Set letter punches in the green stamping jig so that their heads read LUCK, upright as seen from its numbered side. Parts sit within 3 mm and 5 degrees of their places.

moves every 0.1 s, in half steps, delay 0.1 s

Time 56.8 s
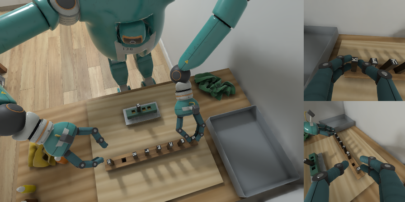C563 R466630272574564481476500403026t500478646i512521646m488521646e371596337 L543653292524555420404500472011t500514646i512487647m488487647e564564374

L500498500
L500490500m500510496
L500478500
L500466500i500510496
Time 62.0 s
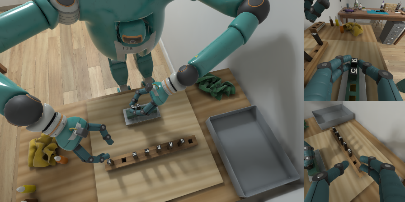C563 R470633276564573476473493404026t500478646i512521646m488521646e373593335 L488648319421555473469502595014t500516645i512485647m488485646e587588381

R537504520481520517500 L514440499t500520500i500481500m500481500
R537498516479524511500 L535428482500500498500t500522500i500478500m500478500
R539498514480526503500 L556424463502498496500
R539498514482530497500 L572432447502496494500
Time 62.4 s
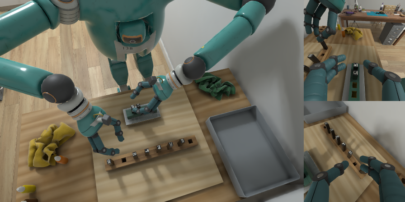C563 R478634280550576458461476411026t500478646i512521646m488521646e379591331 L492636318421555473469502595049t500534646i512468647m488468647e589582384

R539500514486532491500 L581442438502496494500e500480506
R537504514491536486500 L583448432504498494500
R535510518493538482500 L583448430504498492500t500501500
R535518520495540478500 L583450430504496492500
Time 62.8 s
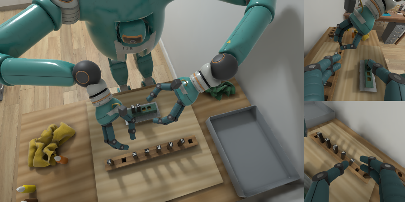C563 R486634283541568439440470426026t500478646i512521646m488521646e388596326 L509622305424559473467501594065t500541645i512460647m488460646e589578386

R533520522497544474500e561542477 L583450434502496492500
R527524525501544472500 L575456439502496494500
R525524527501542470500 L564460447502496496500
R519524525501538472500 L546474462
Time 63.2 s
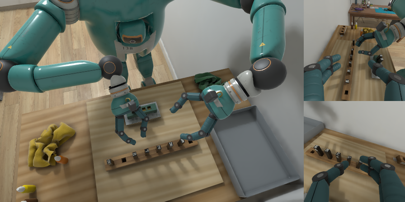C563 R493638288532560426416482449026t500478646i512521646m488521646e401605321 L527612291428564473465500594065t500542645i512460647m488459646e582577380

R513518523501530476500 L529484477500498498500
R509512516499520484500 L515492489
R506508510498512490500
R502502504500506496500
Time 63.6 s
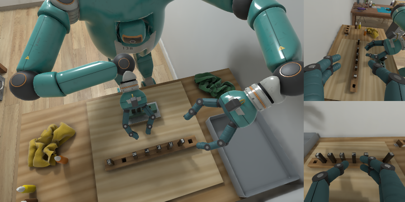C563 R496642292525555420405498470026t500478646i512521646m488521646e410614320 L534608285429565473464500593065t500542645i512460647m488459646e576578375

hold
R500500500
R500500500500500500500
R500500498t500504500i500497500m500497500
R505502488t500503499i500498500m500499500
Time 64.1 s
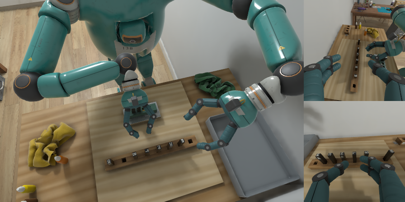C563 R497643293523554419404500472026t500478646i512521646m488521646e411615320 L534608285429565472464500593065t500542645i512460647m488459646e576578375

R507504476t500507498i500495499m500496499
R514506459500502500500t500501500i500499500m500499500
R518510447t500505499i500496499m500496499
R518522449500502500500t500498501i500500501m500499501
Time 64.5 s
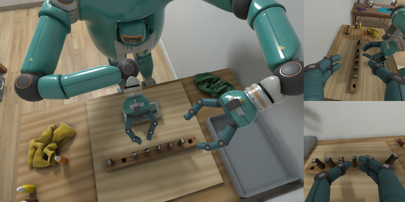C563 R499644286522554419404500473018t500483645i512517646m488518646e412615319 L534608285429565472464500593065t500542645i512460647m488459646e576578375

R512534461t500502500i500498500m500498500
R507536478t500498501i500501501m500500501
R502530494
R500524500i500501500
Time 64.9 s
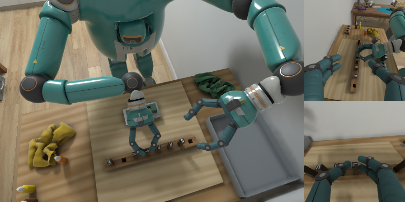C563 R501650279522554419403500474017t500483645i512517647m488517646e414618320 L534608285429565472464500593065t500542645i512460647m488459646e576578375

R500518502
R500510500t500499500
hold
hold
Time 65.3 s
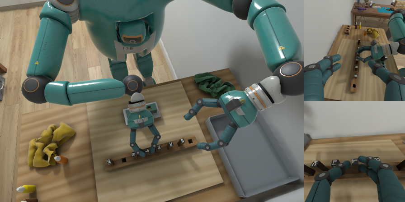C563 R501654279522554419404500474018t500482645i512517646m488517647e414620320 L534608285429565472464500593065t500542645i512460647m488459646e576578375

hold
hold
hold
R498500502t500505500i500495500m500495500
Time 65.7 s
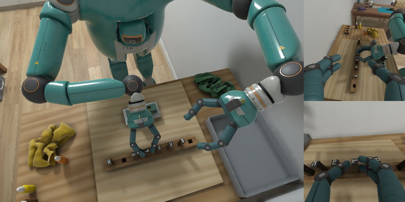C563 R501654279522554419404500474018t500482645i512517646m488517647e414620320 L534608285429565472464500593065t500542645i512460647m488459646e576578375

R496500502
Rt500505500m500495500
Rt500501500i500495500
Rt500505498i500497499m500496498
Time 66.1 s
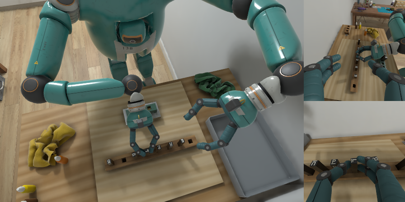C563 R501654279522554419404500474012t500485646i512514647m488514647e413620320 L534608285429565472464500593065t500542645i512460647m488459646e576578375

Rt500509496i500494497m500493497
Rt500514494i500491496m500490496
R500498500
R500488500
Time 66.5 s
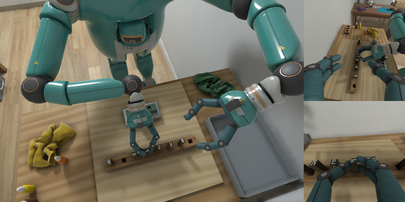C563 R501654279522554419404500474009t500486645i512512646m488513647e413620320 L534608285429565472464500593065t500542645i512460647m488459646e576578375

R500476500m500490496
R500464500
R500454500500494500500
R498444502500480500500
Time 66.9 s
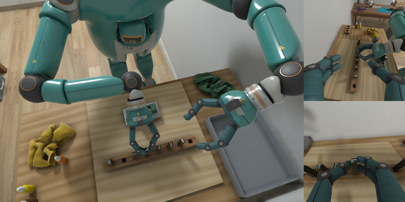C563 R501648279522554419404500473009t500486645i512512646m488513646e413617320 L534608285429565472464500593065t500542645i512460647m488459646e576578375

R496438506500464500500
R495434518500450500500
R496438534500440500500
R498450548500436500500e413444526
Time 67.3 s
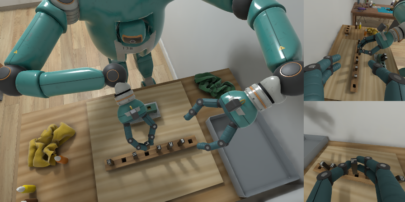C563 R500634282545555429416500446009t500486645i512512646m488513646e402608321 L534608285429565472464500593065t500542645i512460647m488459646e576578375

R497466558500434500500e423448530
R497482562500432500500e430454533
R499490562500432498500
R499496558502438498500
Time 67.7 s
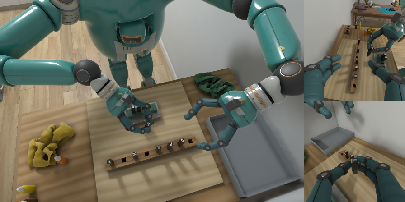C563 R501628295573555459452499412009t500486645i512512646m488513646e385597327 L534608285429565472464500593065t500542645i512460647m488459646e576578375

R500498550502446500500
R502500548500450500500
R501502556500446500500e496532500
R501500560500444500500 L500500500
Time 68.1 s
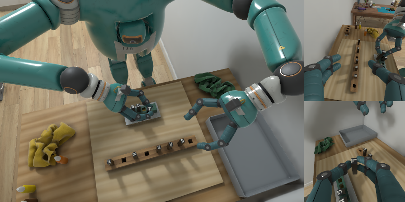C563 R501628306583555488486500401009t500486645i512512646m488513646e380593330 L534608285429565472464500593065t500542645i512460647m488459646e576578375

R501498560500452498500
R502498552500464498500
R502500536500476500500
R501500522500486500500
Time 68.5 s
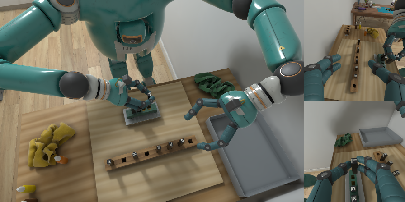C563 R501627320582554518522500402009t500486645i512513646m488513646e381600329 L534608285429565472464500593065t500542645i512460647m488459646e576578375

hold
R500500502500498500500
hold
hold
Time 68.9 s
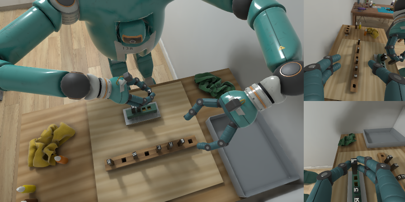C563 R501628322581554522527500404009t500486645i512513646m488513646e382602329 L534608285429565472464500593065t500542645i512460647m488459646e576578375

R500510500
R500522500
R500538500500500502500
R502548498
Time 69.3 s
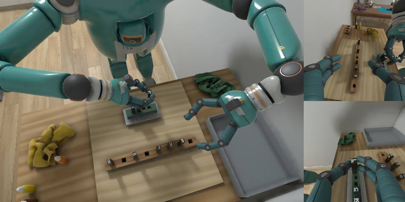C563 R502631322581554522526499404009t500486645i512513646m488513646e382603329 L534608285429565472464500593065t500542645i512460647m488459646e576578375

R502550498
R500544500
R500534500
R500524500
